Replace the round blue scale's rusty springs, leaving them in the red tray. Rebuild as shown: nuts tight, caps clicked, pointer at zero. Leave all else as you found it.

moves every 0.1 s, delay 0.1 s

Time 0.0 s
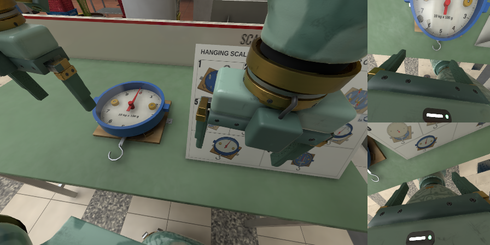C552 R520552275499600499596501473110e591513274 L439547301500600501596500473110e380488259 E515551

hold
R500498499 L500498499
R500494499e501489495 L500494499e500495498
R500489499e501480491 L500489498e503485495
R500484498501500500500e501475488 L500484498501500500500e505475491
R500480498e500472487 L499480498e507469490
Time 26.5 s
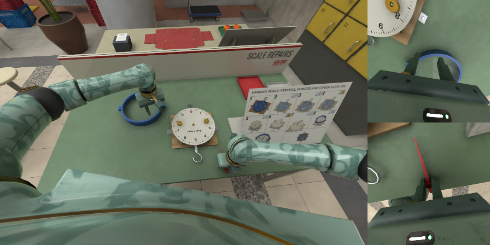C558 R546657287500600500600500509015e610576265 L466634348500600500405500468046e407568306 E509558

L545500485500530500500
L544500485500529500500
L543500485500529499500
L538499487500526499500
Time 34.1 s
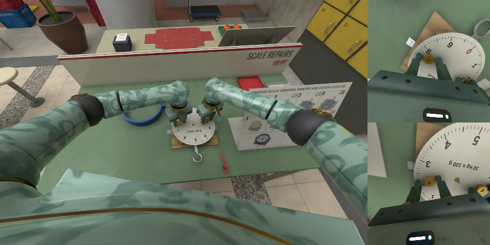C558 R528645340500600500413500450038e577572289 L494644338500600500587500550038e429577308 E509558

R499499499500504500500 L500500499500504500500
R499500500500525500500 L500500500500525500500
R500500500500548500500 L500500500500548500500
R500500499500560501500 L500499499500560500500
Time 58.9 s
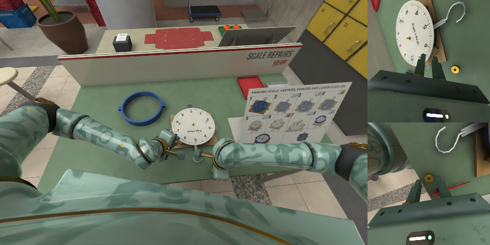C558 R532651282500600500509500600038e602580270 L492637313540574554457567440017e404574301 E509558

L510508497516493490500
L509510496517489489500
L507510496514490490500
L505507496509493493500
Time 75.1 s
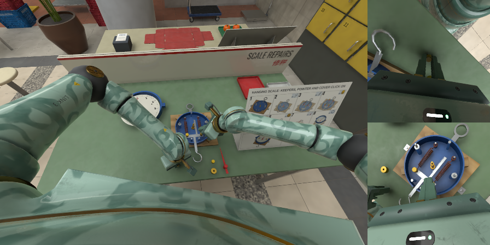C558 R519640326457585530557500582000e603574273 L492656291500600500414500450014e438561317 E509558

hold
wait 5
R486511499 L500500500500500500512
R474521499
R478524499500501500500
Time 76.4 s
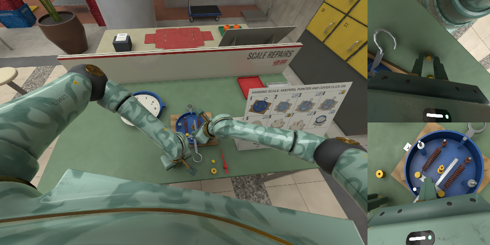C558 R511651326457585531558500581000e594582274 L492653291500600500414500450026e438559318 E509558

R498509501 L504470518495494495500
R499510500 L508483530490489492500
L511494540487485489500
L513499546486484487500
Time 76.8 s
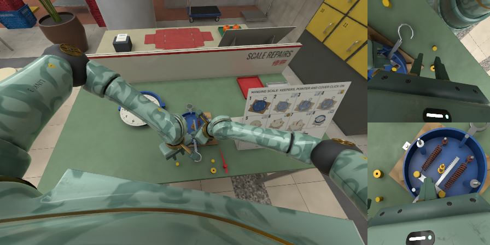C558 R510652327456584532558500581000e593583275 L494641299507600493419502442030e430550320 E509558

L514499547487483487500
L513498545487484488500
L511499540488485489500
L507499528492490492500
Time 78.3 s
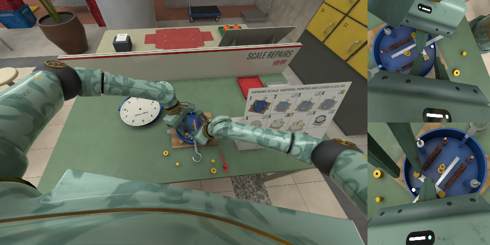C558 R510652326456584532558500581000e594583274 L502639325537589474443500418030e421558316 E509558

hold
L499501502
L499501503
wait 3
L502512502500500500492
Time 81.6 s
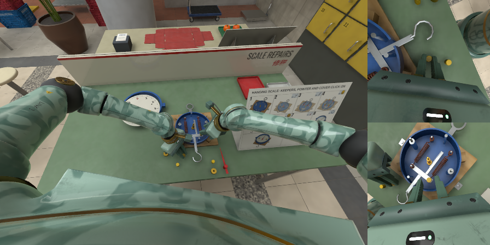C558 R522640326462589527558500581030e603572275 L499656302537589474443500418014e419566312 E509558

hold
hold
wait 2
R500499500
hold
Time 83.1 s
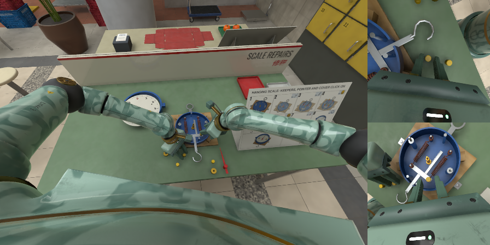C558 R523641326463589527558500581030e603572275 L499655301537589474443500418026e419566312 E509558

L504463512500500499500
L507474523498500498500
L511487535497501497500
L513496544497501496474
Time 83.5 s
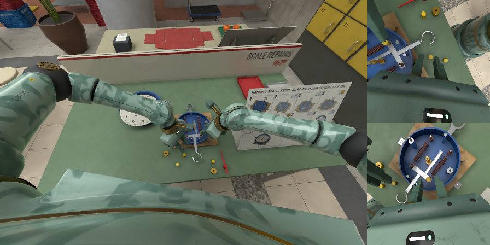C558 R523641326463589527558500581030e603572275 L501641307538589474444500417026e417557315 E509558

L514499546497500495500
R499506499500499499492 L518505536
R496517499 L525516519
R495522500 L524523507
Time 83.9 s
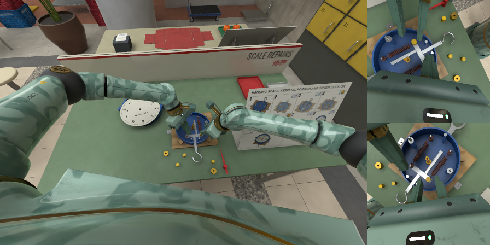C558 R523642326463589527558500582028e603572275 L507641324543585470443500418000e424562315 E509558

R497519500 L515524501e521515497
R500511499 L505520500e511511497
R500505499 L501516499e506509496
R500501499500500500478 L501512499e505507496
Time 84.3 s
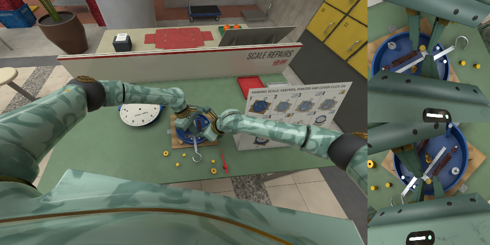C558 R521649326463589526557500582022e600576275 L514649326543585470443500418000e434568314 E509558

L502510499e504506497
L500510498500500500500e503506498
hold
hold
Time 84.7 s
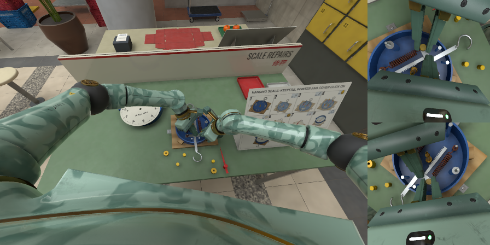C558 R522649326463589527558499582014e600576275 L515652327544585470443500418000e435570314 E509558

hold
R500495500
R500489500
R500484500
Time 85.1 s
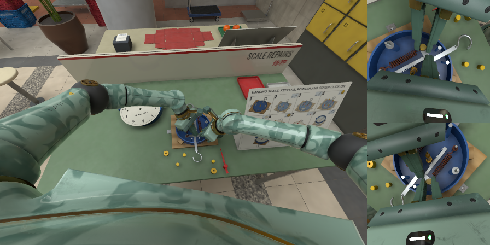C558 R521648326463589527558499582014e600576275 L515652326544584470443500418000e435570314 E509558

R501483498 L500509498
R506485485 L498501499
R511489470 L496490499
R515499459 L492471499
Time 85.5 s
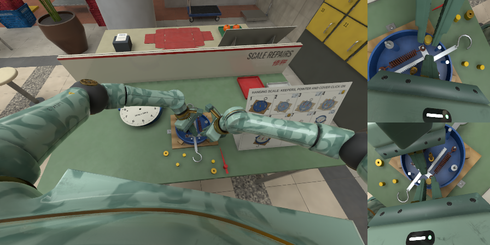C558 R523642321463589526558499582014e603573274 L514651326544585470443500418000e435569313 E509558

R515510455 L488456498500499500500
R514526463 L486459498499495501500e477469507
R511538475 L488469499498491503500
R507535487 L485480500497484505500
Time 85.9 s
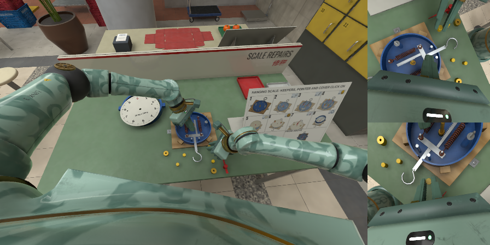C558 R529649306463589526558500582014e612576263 L510636326544585472447499415000e426560317 E509558

R503524495 L480488499496478506500
R500511499 L476494499495475507500
L474497498495474507500
L475498499495474508500
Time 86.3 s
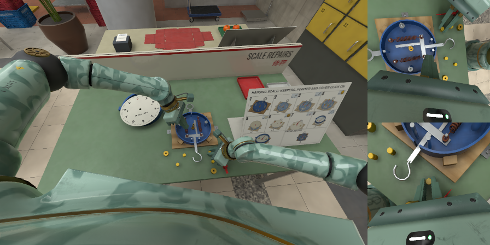C558 R530657304463589527557499582014e611580259 L501632326544588482478491403000e417551317 E509558

L476498499495474508500e487479499
L476499499496474507500e488480498
L475499499496474507500
L475498499495474507500e485492494
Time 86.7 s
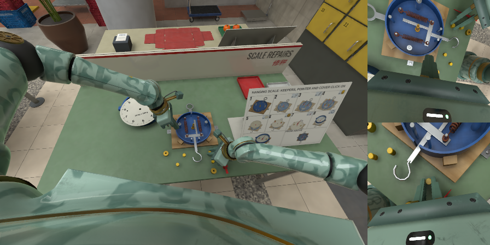C558 R530656304463589527557500582014e611580259 L490631325540591493517485403000e410542316 E509558

L475498498495474508500e484497493
L475499499495474508500
L475498499496474508500
L475498498496474507500e486499492
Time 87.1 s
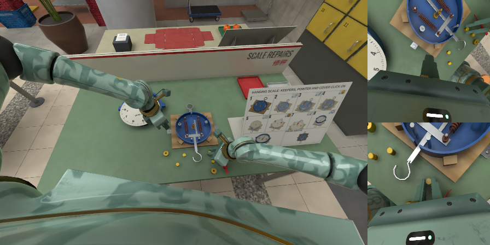C558 R530656304463589527557499582014e611580259 L480630325531595500554482418000e404539313 E509558

L475498498496474507500e485502491
L474499498495474508500
L475499498495474508500
L475499497496474507500
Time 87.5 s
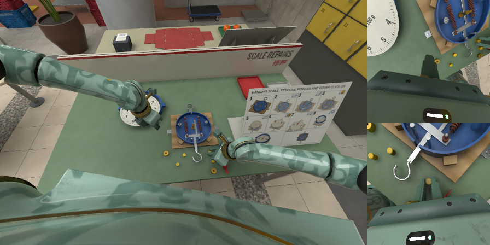C558 R530656304463589527557499582014e611580259 L468629324519598504585486449000e397537309 E509558

L475498497496474507500e489501492
L474498497495474508500e489502492
L474498497495474508500
L475498497496474508500
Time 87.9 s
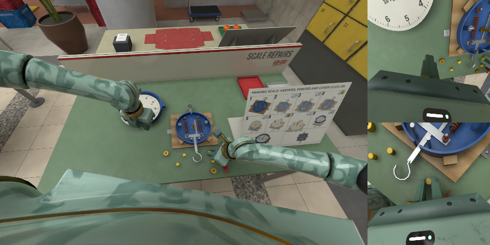C558 R530657304463589527557499582014e611580259 L458629323508600503598492481000e393538307 E509558

L477498497496476507500
L485499499497485504500e495500496
L494500499499495502500e498504498
L500500499500499501500
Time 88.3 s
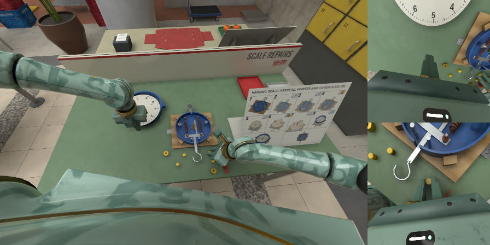C558 R530656304463589527557499582014e611580259 L450628322500600500600500509000e391536304 E509558

L501499500
hold
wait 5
R500503499499500500512
hold
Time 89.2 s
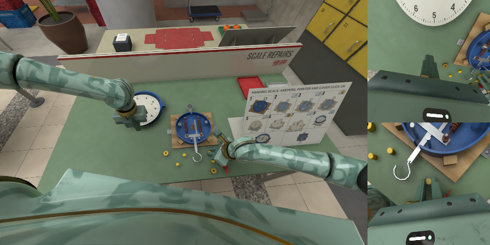C558 R530656304463589527557499582014e611580259 L450628322500600500600500509000e390537304 E509558

hold
hold
hold
hold
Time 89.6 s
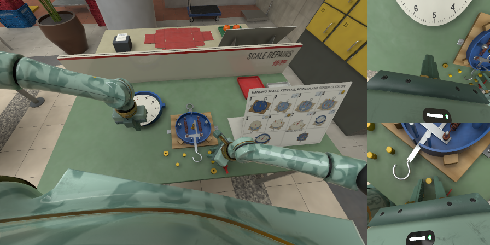C558 R530657303463589526557500582026e611580259 L450628322500600500600500509000e390537304 E509558

R500488500
R500469500e508484506
R499459502499502499500
R498462506498504498500 L500500499
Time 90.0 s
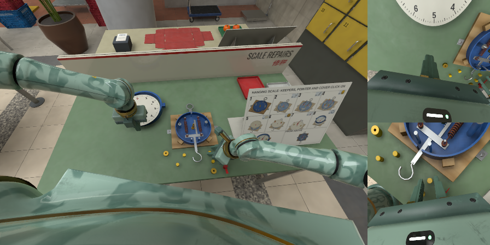C558 R530649304463589526558500582026e612578260 L450628322500600500600500509000e390537304 E509558

R496474514495509497500
R493485523492515496500
R492494528490520494494
R491499530490522494500
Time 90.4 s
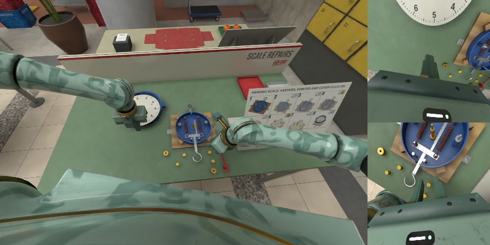C558 R528640311471593524571504571026e610573267 L450628322500600500600500509000e390537304 E509558

R492501531490522494500
R492501530489521493500
R492499531489522493500
R491499530490522494500
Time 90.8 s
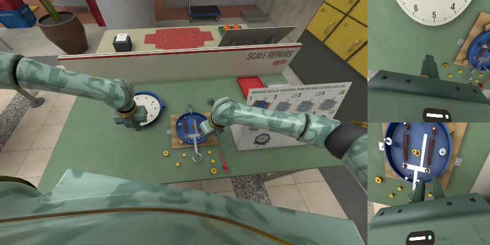C558 R525640324487598515590505544020e596572280 L450628322500600500600500509000e390537304 E509558

R491499529490521494500
R492500527491520494500
R493499521493516495500
R496499512496509497500
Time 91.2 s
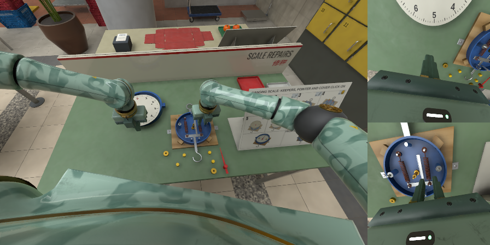C558 R521640335498600502599501514020e580569290 L450628322500600500600500509000e390537304 E509558

R499499506499504499500
R500500502
hold
R500500500500500500500
hold
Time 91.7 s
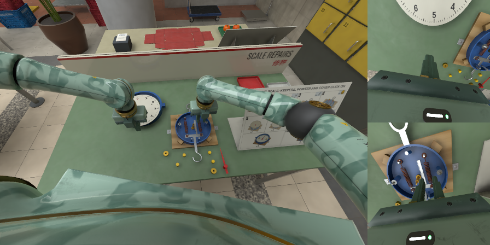C558 R520640338500600500600500508020e574568292 L450628322500600500600500509000e390537304 E509558

hold
hold
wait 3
R500505500
R500512501
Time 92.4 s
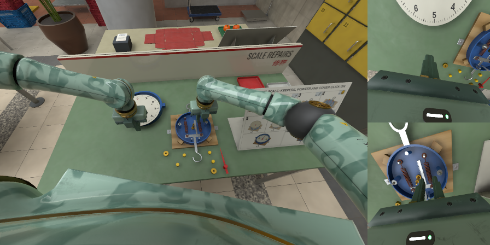C558 R520640338500600500600500508020e574568292 L450628322500600500600500509000e390537304 E509558

R500520501
R500525500
R500525500
R500519500
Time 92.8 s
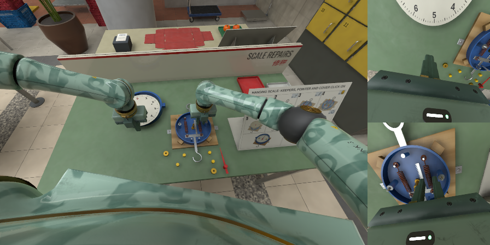C558 R520648338500600499600500508020e571572291 L450628322500600500600500509000e390537304 E509558

R500510500
R501503499501500499500
hold
R500499500500500500497
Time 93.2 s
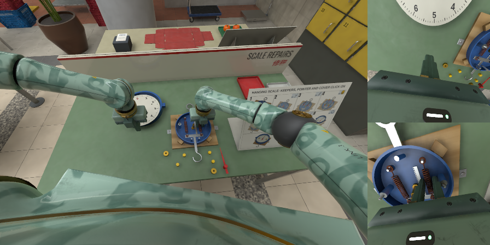C558 R520653338500600500600500508020e568574289 L450628322500600500600500509000e390537304 E509558

hold
R500500500500500500497
hold
hold
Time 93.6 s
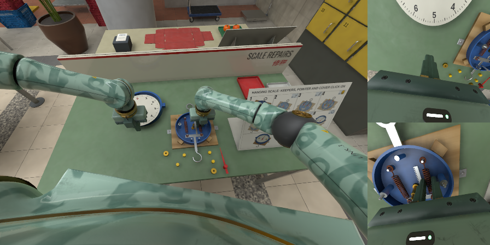C558 R520653338501600500600499508015e568574290 L450628322500600500600500509000e390537304 E509558

hold
R500496499500500500493
R500491499500500500493
R500484500500500500493
R500478500
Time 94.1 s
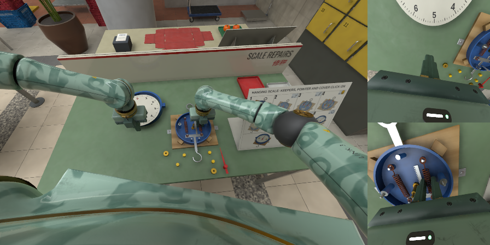C558 R520652338501600500600499508014e569573290 L450628322500600500600500509000e390537304 E509558

R502469498e514483506
R505463494e520479506
R515469486
R525480477
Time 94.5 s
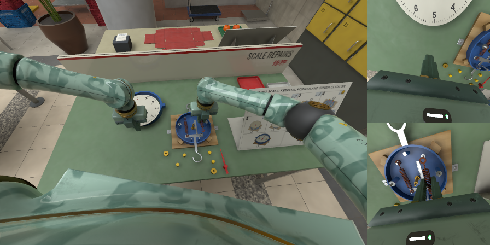C558 R521639337501600501600499509014e575567292 L450628322500600500600500509000e390537304 E509558

R532487471
R532490471
R521495480
hold
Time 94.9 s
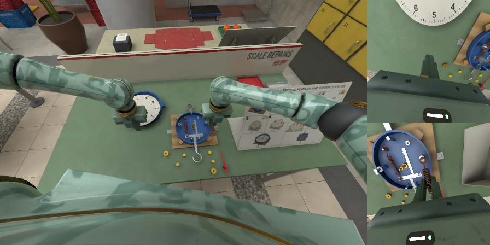C558 R533633327500600501600500508014e592563287 L450628322500600500600500509000e390537304 E509558

hold
R500500500
hold
B499497505
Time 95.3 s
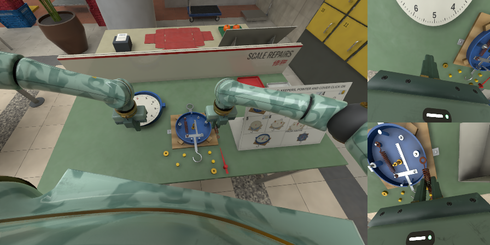C558 R535632325501600500600499508014e594563286 L450628322500600500600500509000e391537304 E509558

B498491514
B497483524
B496476534
B496470544
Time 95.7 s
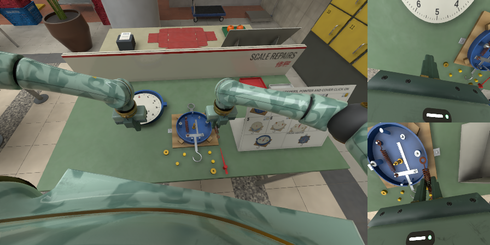C558 R535632325501600500600499508014e595563286 L450628322500600500600500509000e391537304 E509558

B495464552
B494458560
B494454566
B493449572
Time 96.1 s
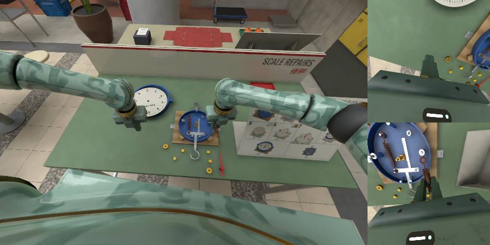C558 R535632325501600500600499508014e595563288 L450628322500600500600500509000e391537300 E509558

B493446577
B493443581
B493442583
B493442583
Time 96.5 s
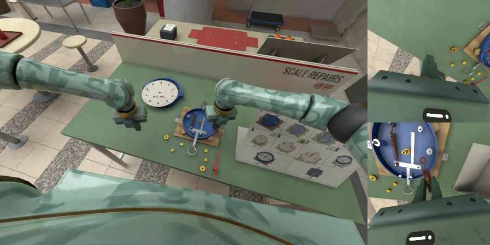C558 R535632325501600500600499508014e594563286 L450628322500600500600500509000e390537304 E509558

B493443582
B493444580
B493446577
B494449573
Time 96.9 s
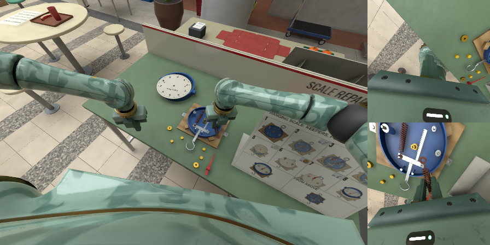C558 R535632325501600500600499508014e594563286 L450628322500600500600500509000e390537304 E509558

B494453566
B494458559
B495464552
B496470543
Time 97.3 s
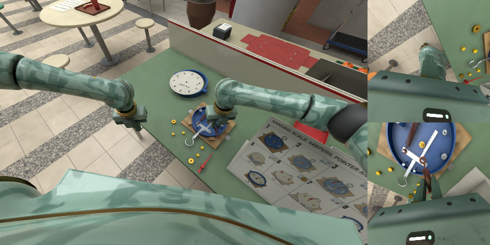C558 R535632325501600500600499508014e594563286 L450628322500600500600500509000e390537304 E509558

B496477534
B497484523
B498491513
hold
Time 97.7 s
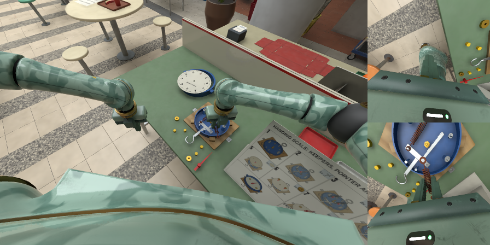C558 R535632325501600500600499508014e594563286 L450628322500600500600500509000e390537304 E509558

hold
hold
hold
hold
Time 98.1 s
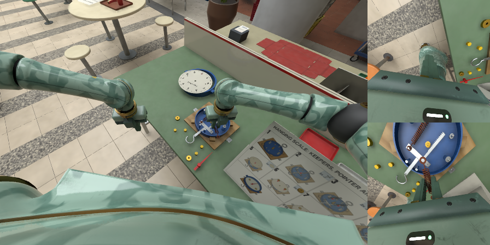C558 R535632325501600500600499508014e594563286 L450628322500600500600500509000e391537304 E509558

R520498510500505500500
R539498521500509500500
R549497525500512501500
R549497525501512500500
